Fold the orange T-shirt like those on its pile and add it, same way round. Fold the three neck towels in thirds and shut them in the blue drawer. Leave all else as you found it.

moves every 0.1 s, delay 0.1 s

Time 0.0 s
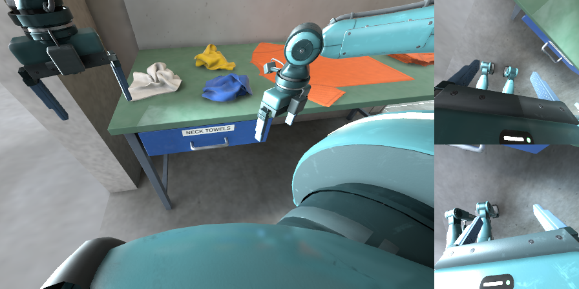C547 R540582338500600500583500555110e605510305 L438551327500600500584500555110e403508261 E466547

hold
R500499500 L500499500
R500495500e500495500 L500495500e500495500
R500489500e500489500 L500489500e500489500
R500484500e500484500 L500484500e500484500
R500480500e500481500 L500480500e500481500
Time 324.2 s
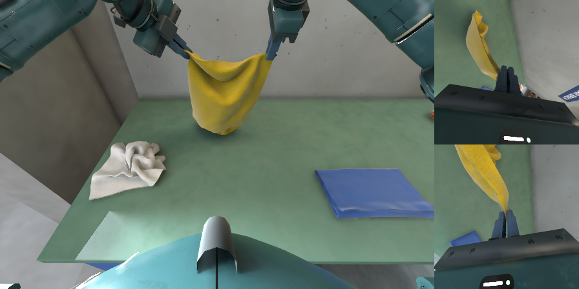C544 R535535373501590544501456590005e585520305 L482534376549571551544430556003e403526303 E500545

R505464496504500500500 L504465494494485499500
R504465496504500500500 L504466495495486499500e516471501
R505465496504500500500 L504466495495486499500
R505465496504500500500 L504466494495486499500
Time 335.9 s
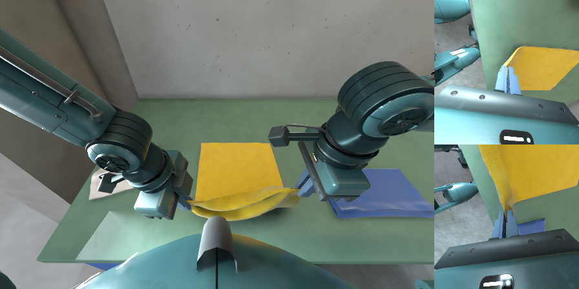C544 R542578294500600509502491600005e617530283 L483590295525597508514488598003e427476281 E500545

R501507500497500500500 L501506500497501500500
R501512501496500500500 L501509501496501501500
R501515502495500500500 L501511502495500500500
R502518503493500500500 L501515502493501500500
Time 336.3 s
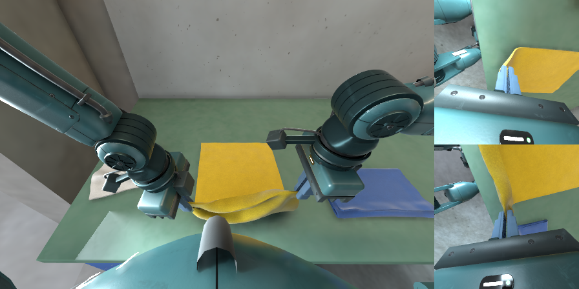C544 R543582294500600504502496600005e617532283 L484593295524597504515492599003e426479284 E500545

R503520504492500500500 L500517502492501500500
R503522505492500500500 L501516503492501500500
R503522505492500500500 L501515503492501500500
R503521506492500500500 L501514504492501500500
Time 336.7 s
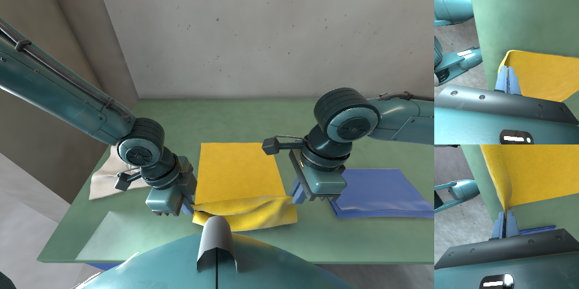C544 R544592296500600491502509600005e617538283 L484601296524597491516506599003e421492296 E500545

R503520508492500500500 L502513505492501500500
R503519510492500500500 L502512506492501500500
R503518511493500500500 L501511506493501500500
R503517512493500500500 L501510506493501500500
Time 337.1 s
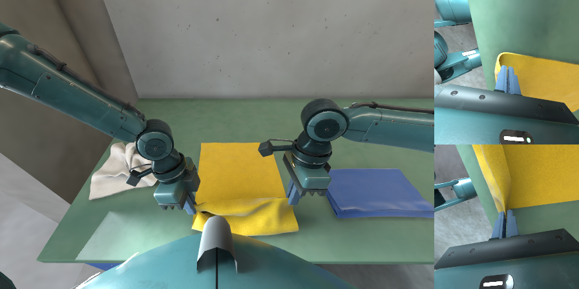C544 R545599300500598480502520598005e616541284 L485605298524595480518516597003e418500300 E500545

R503516513493500500500 L501510506492501500500
R503516514492500500500e491504509 L501510506492501500500
R502515515492500500500 L501510507493501500500
R502514516493500500500 L501509508493501500500
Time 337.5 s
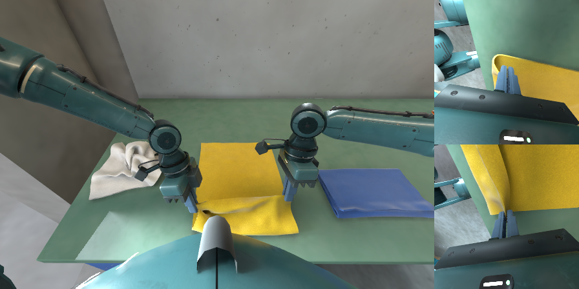C544 R546607306500594467502533594005e612545289 L485610301523592468519528594003e416512305 E500545

R502514516494500500500 L501508508493501500500e498524507
R501513517494500500500 L501508509493500500500e496525506
R501511517494500500500 L500508509493500500500e498523505
R501509515494500500500 L500506508494501500500e499520504
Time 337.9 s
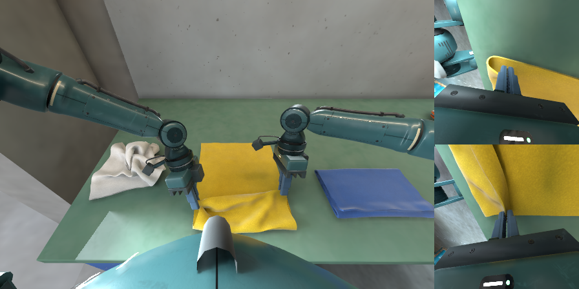C544 R547613313500591459501541591005e608548292 L486613305523589460520536591003e415520308 E500545

R501507513496500500500 L501504506496501500500e499517503
R500505510497500500500 L500504505497500500500e499514502
R501504507498500500500 L500503503497500500500e498511501
R501502504 L500501502
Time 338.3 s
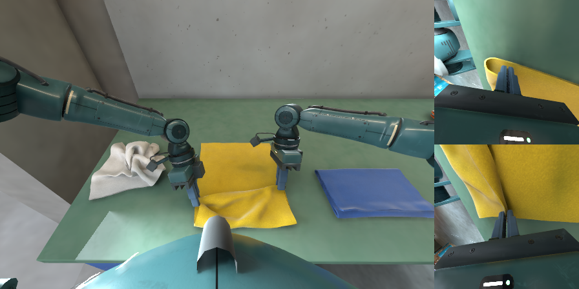C544 R547616318500588453501547588005e603550296 L486615307522586453521543588003e414528309 E500545

hold
hold
hold
R500500500 L500502498500500500510
L500503498
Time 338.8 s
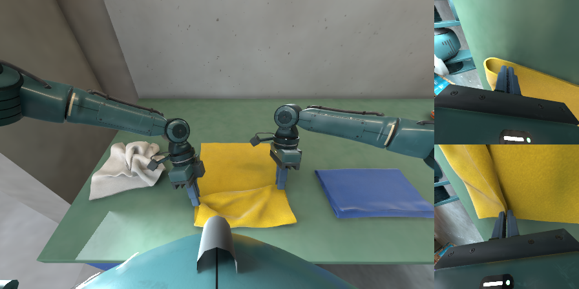C544 R547616318500588453501547588005e603550296 L486616307523585453521543588006e414529309 E500545

hold
hold
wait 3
L498499503
L497498505
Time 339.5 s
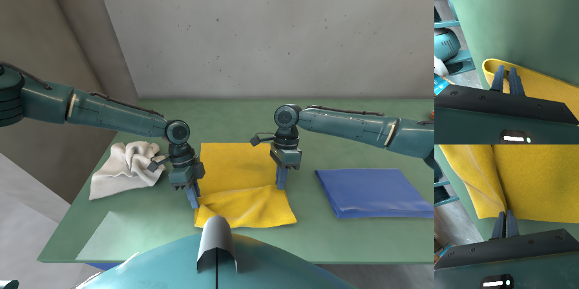C544 R547616318500588453501547588005e603550296 L485616308522585453521543588013e414529309 E500545

L497498504
hold
hold
L501500500500500500487
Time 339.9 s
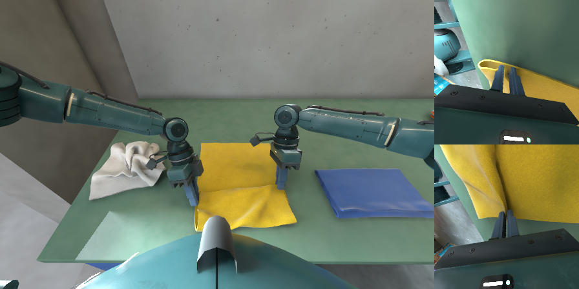C544 R547616318500588453501547588005e603550296 L485616309522585453521543588013e414529309 E500545

hold
L500500500
hold
hold
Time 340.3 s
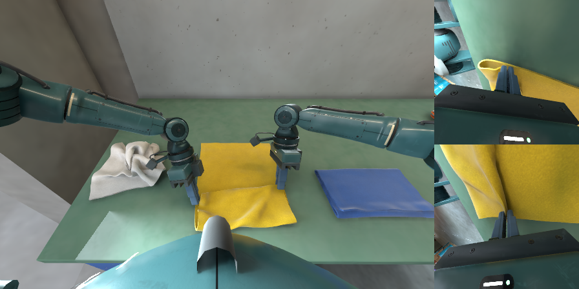C544 R547616318500588453501547588005e603550296 L485616309522585453521543588002e414529309 E500545

hold
L500499501
L500497502
L500495504500499501500
L500493506
L501493509500498501500
